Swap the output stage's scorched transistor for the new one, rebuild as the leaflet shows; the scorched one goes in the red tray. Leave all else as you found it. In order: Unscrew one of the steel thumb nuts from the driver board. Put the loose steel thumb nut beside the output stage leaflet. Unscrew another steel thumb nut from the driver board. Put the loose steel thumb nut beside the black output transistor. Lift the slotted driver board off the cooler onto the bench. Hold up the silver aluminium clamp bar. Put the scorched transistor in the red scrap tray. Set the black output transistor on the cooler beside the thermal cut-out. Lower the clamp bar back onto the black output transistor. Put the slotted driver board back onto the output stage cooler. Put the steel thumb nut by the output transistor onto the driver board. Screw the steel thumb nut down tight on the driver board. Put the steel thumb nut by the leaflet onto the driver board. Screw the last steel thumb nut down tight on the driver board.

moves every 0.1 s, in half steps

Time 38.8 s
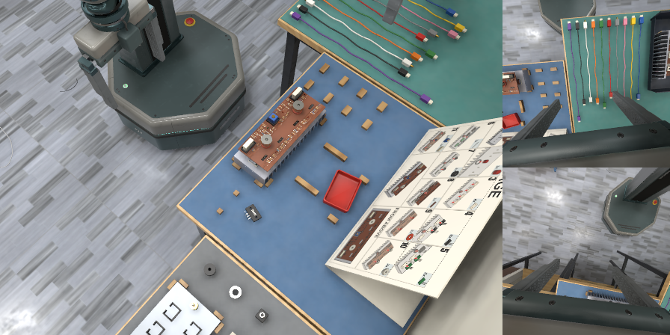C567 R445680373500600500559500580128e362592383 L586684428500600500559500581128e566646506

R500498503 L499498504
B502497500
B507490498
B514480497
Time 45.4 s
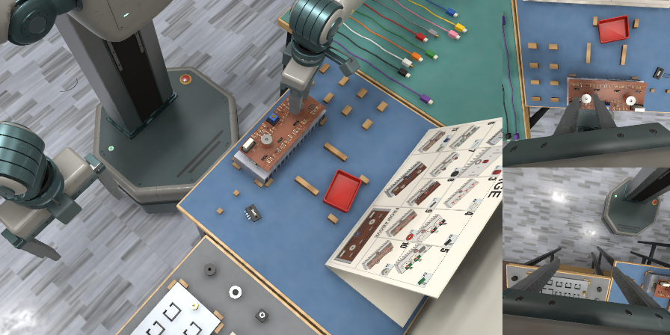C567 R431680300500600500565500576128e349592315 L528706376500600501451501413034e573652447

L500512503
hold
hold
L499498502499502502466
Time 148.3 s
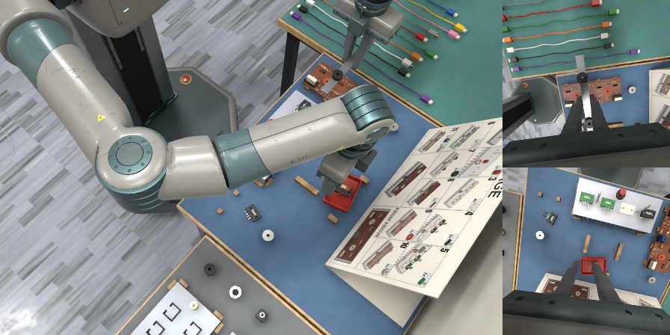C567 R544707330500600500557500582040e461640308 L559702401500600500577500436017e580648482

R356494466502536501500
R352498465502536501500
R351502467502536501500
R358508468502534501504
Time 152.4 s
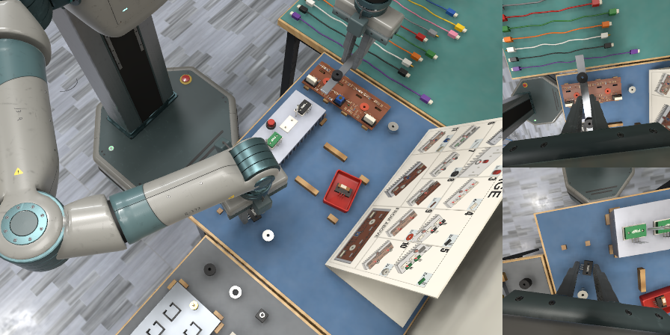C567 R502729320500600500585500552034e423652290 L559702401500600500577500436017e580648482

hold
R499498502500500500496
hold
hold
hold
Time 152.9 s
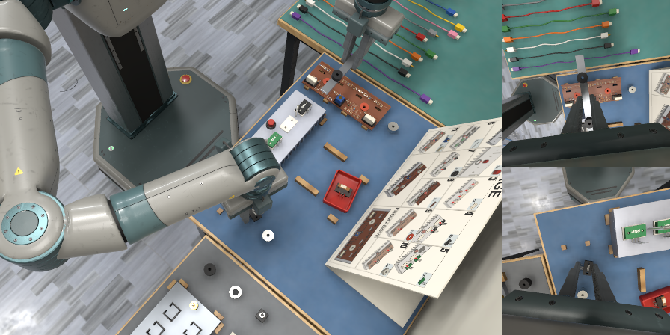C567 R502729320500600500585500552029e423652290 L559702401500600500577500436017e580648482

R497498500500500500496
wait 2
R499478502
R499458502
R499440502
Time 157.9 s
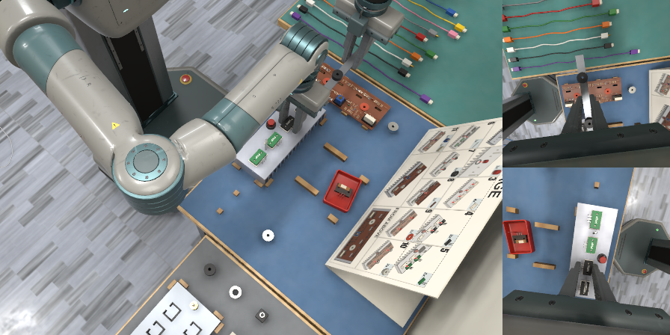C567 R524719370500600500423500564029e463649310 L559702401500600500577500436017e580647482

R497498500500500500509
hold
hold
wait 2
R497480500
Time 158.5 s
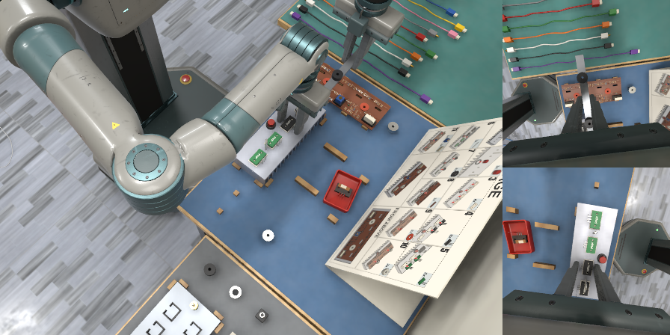C567 R524719370500600500423500564038e463649310 L559702401500600500577500436017e580647482

R497458500
R497440500
R498436496500498500500 L494496498
R497436479500488500500 L483492486
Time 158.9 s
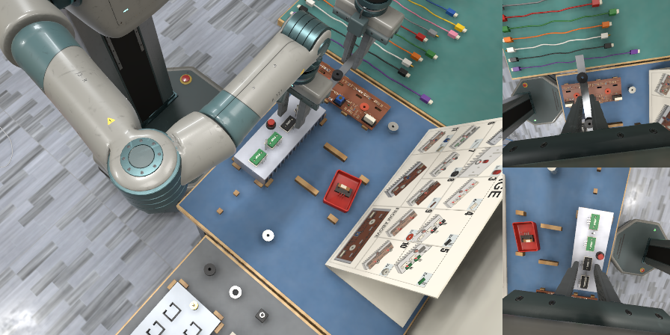C567 R524711370500600500423500563038e463644310 L559702401500600500577500436017e580647482

R496440455500476500500 L466490472
R494458414500466500500 L441490449
R493476380502462501500 L420494431
R491492357502460501500e433502455 L406496416
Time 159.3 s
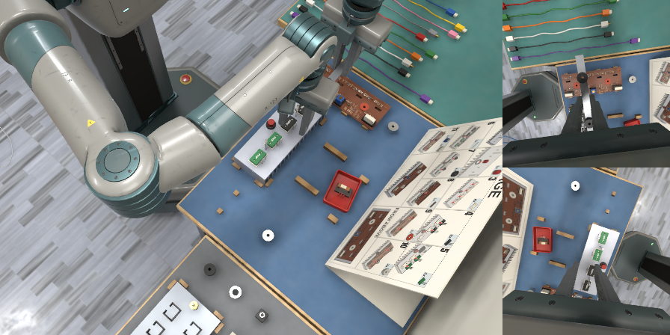C567 R524702357500600500412500548038e456640305 L550701394500600500577500436017e579647471

R489498350500458500500e434506458 L401498412
R489500353498458499500e437504463 L400498411
R490500362498460499500e446504471 L398498413
R494500386498466499500 L401504415
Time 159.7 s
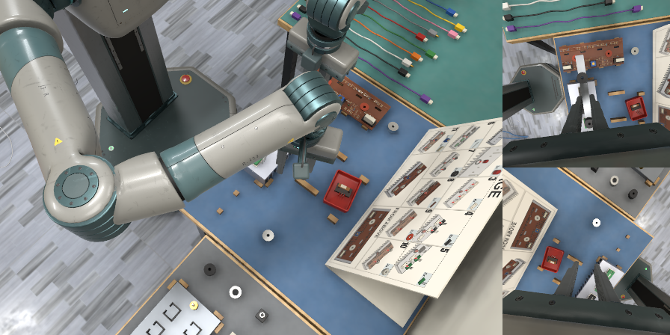C567 R523703331499600501403499525038e444641298 L533701377501600501577500436017e574646450

R495498415498474499500 L411510423
R497498453 L432520444
L457526467
L480520486
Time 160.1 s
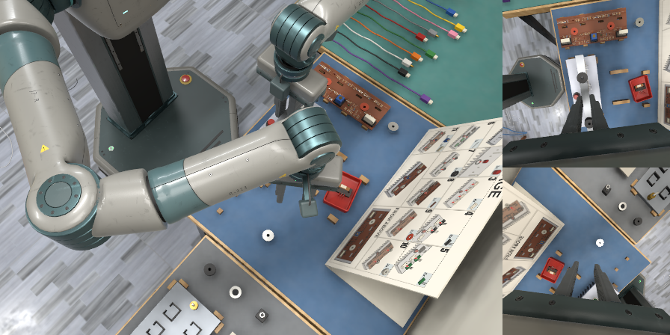C567 R522703319500600501401500513038e440641296 L520705366501600501577500436017e567648434

hold
R500498503
L499500502
hold
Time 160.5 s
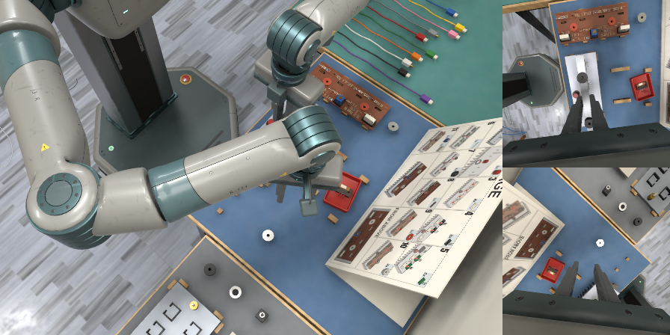C567 R522703319500600501401500513038e440641296 L519706365500600500577500436017e567649434

hold
hold
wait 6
R501498506 L499498504
L501498506
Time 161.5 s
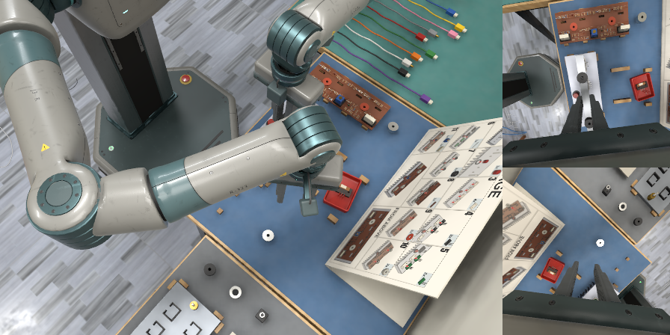C567 R522703319500600501401500513038e440641296 L519706365500600500577500436017e567649434

hold
hold
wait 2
L499502502
L499506502499500502500
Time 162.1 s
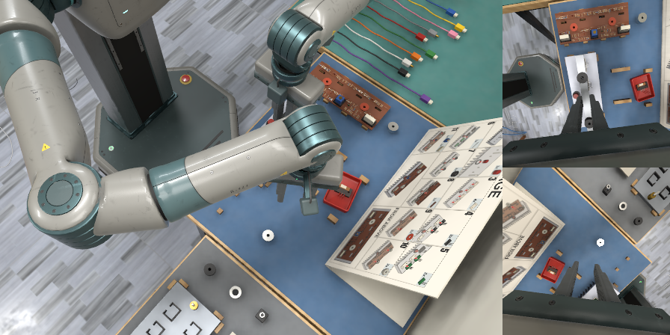C567 R522703320500600501401500513038e441641296 L519707365500600500577500436017e567649434

L499510502
L499510502
L499510502
L499510502e498504499
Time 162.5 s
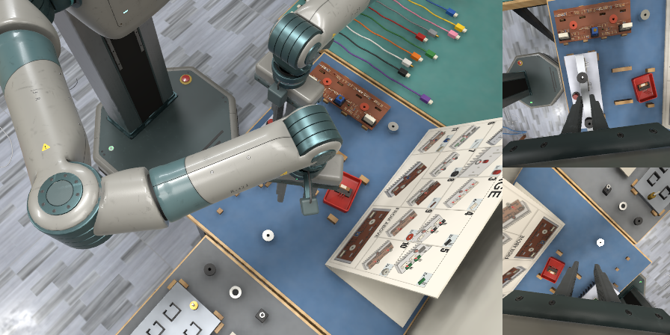C567 R522703320500600501401500513038e441641296 L519709365500600500577500436017e567651434

L499512502e498506499
L500512503e498506499
L499514504e498510499
L500510503
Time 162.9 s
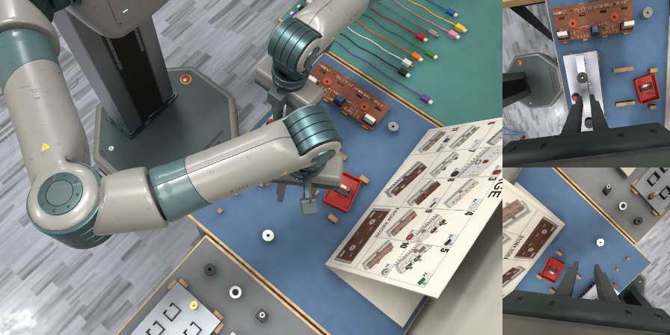C567 R522703320500600501401500513038e441641296 L519711365500600500577500436017e567652435

L499510502
L499510502
L499510502
L500510500
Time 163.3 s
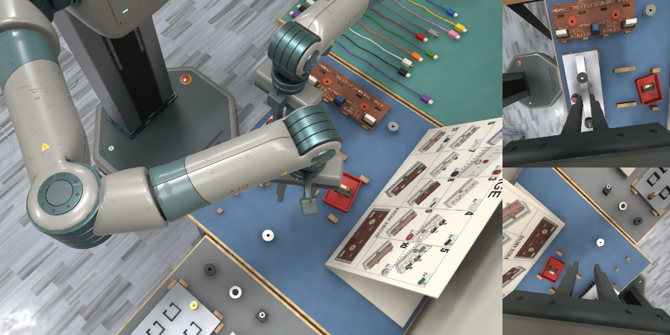C567 R522703320500600501401500513038e441641296 L519714365500600500577500436017e567653435

L500512500
L500512503
L500512503
L500510503
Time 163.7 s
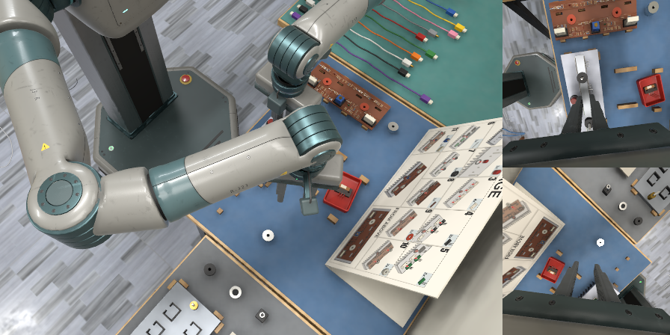C567 R522703320500600501401500513038e441641296 L519716365500600500577500436017e567655435

L499508502
L499506502
hold
hold
hold
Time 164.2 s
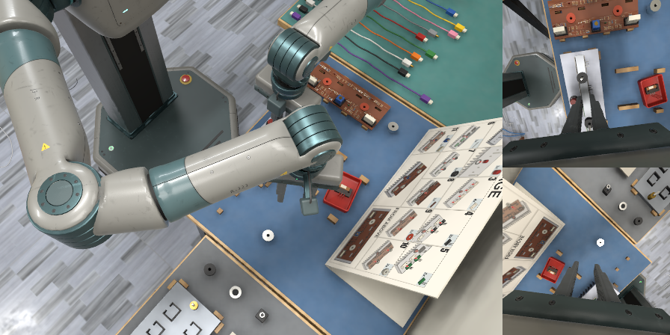C567 R522703319500600501401500513038e441641296 L519717365500600500577500436017e567656435

L499498502500500500503
hold
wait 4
L500498503
L500496503
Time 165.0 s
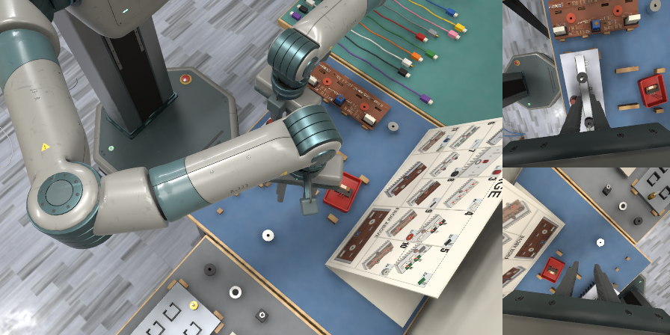C567 R522703320500600501401500513038e441641296 L519717365500600500577500436020e567656435

L500488503
L499478502
L499464502
L499452502500498500500
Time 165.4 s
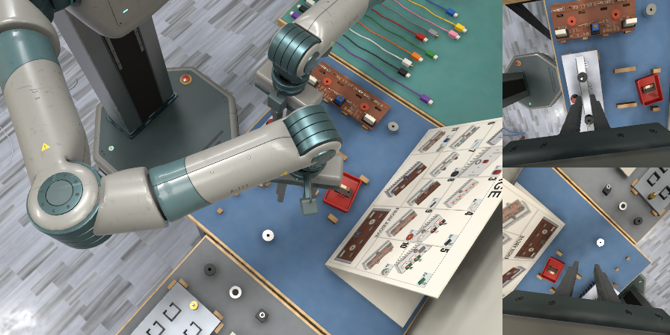C567 R522703320500600501401500513038e441641296 L519713365500600500577500436020e567654435

L500442503500490500500
L508440506500478500500
L534448528500452500500
L566460549500428500500
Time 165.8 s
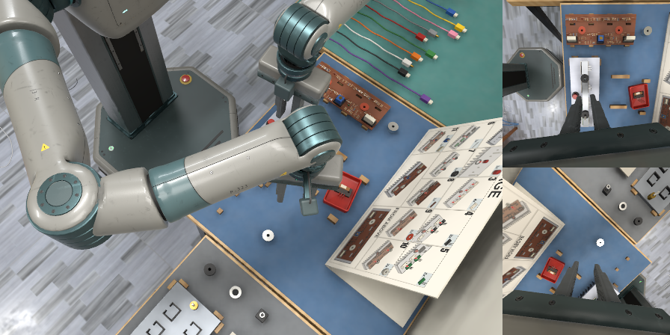C567 R522703319500600501401500513038e441641296 L523703368500600500588500452020e568648436

L593476572500414500500e543486598
L608490582502410501515e544494612
L614498588502410501500e539500621
R499498502 L614506588502412501520e532504621
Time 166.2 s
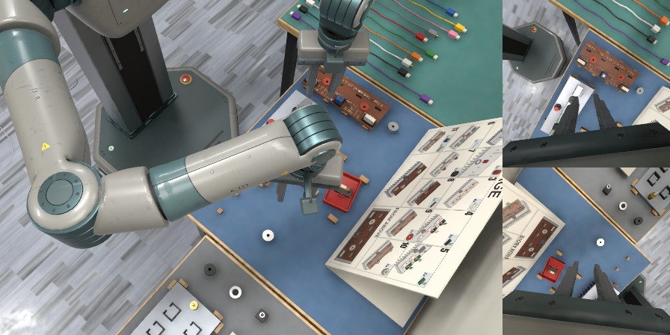C567 R522703320500600501401500513038e441641296 L542702382499600500600501506048e576646456

L607518584501408498500
L598532576501402498514
L572548557501400498500
L547556537501408498536
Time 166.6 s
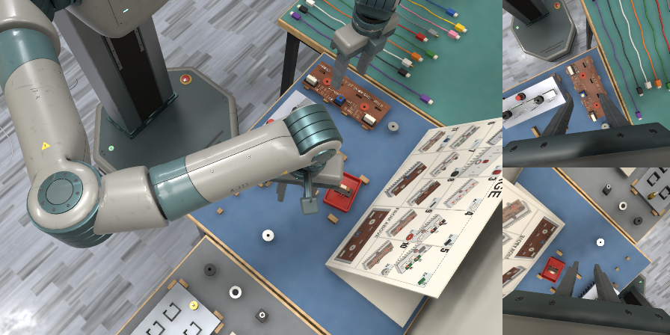C567 R522703320500600500401500513038e441641296 L558708394499600500579501561077e579649475

L522556518501438498500
L508548506500468500500
L500530503
L499514502
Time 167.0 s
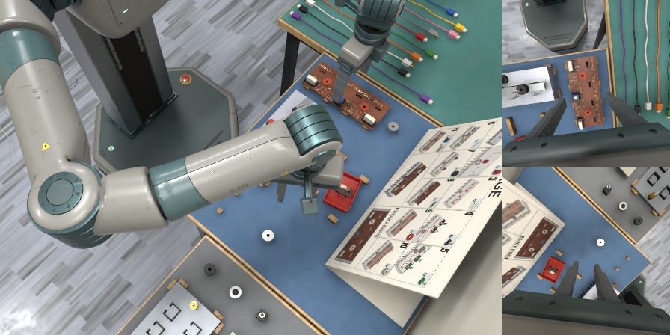C567 R522703320500600500401500513038e441641296 L560716396499600500564501577099e579654478

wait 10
L497498500
hold
L496498499
hold
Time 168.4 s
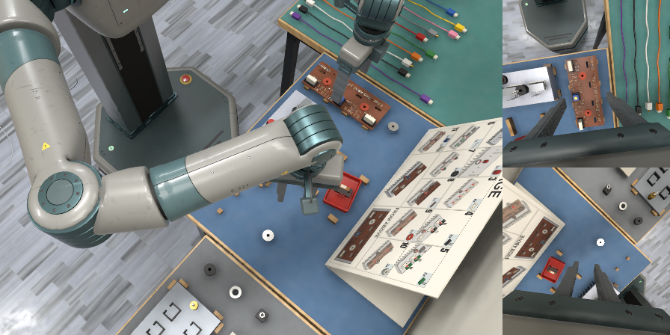C567 R522703320500600500401500513038e441641296 L560717396499600500565500576099e579655478

hold
hold
L499512502
L499528502501500498500
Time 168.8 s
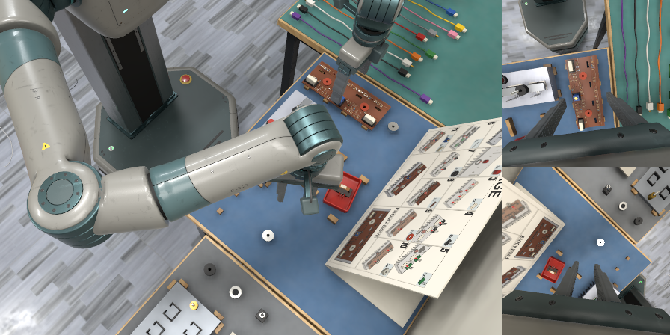C567 R522703320500600500401500513038e441641296 L560718395499600500565500576099e579655478

L499542502
L498548499
L498544499
L497536500
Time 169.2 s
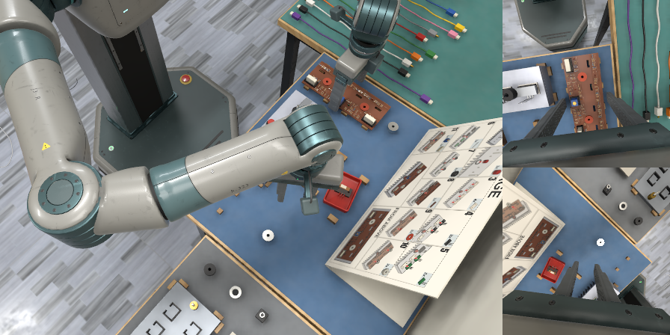C567 R522703320500600500401500513038e441641296 L560726395500600501565500576099e579659478

L499522502
hold
hold
hold
L497498500498500499460
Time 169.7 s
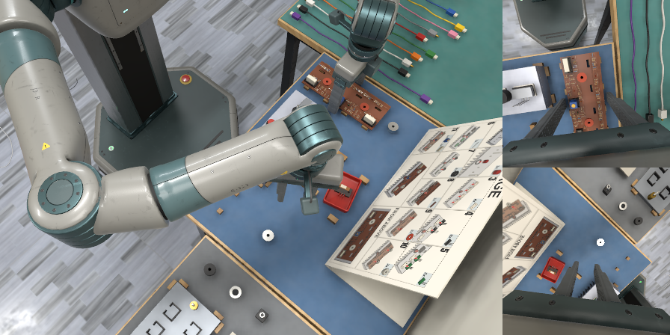C567 R522703320500600500401500513038e441641296 L560728395500600501565500576099e579661478

L497498500498500499460
L497498500500500500460
L499498502500500500490
L499498502500500500490
L499498502500500500490
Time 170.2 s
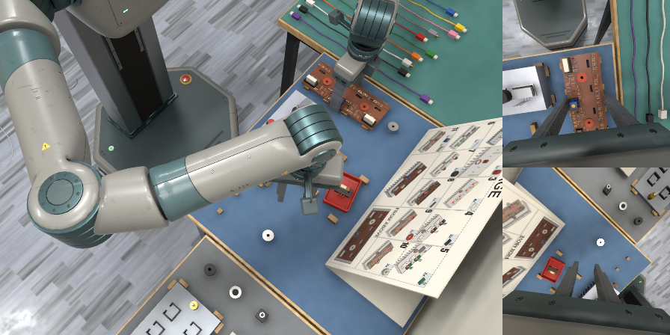C567 R522703320500600500401500513038e441641296 L560728395500600500565500576083e579661478

Le501492496
hold
hold
hold
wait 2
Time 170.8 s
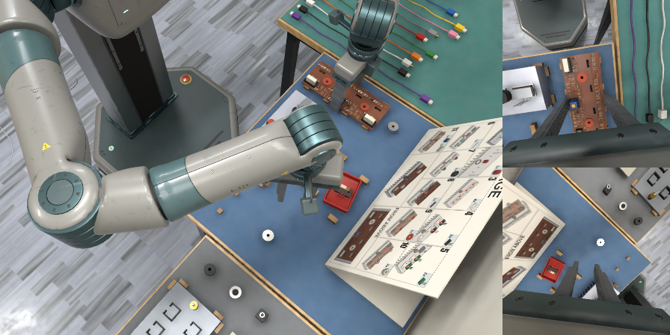C567 R522703320500600500401500513038e441641296 L560728395500600500565500576083e579660478

L497482500
L497466500
L497444500
L497430500
